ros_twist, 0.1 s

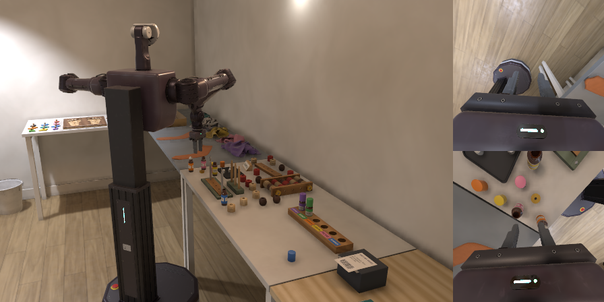R 461 -53 127, 0 0 -100, -100 10 0, 41. L 333 390 190, 0 0 -100, 94 -35 0, 40. Base. Camera -1463 -1118 809, 87 40 -30, 42 -91 0

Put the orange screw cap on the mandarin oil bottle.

right_twist: {linear: {x: 0.175, y: -0.149, z: -0.019}, angular: {x: 0.00, y: 0.01, z: 0.20}}
right_gripper: {position: 0.041}
left_twist: {linear: {x: 0.000, y: 0.000, z: 0.000}, angular: {x: 0.00, y: 0.00, z: 0.00}}
left_gripper: {position: 0.040}
cmd_vel: {linear: {x: 0.000, y: 0.000}, angular: {z: 0.00}}
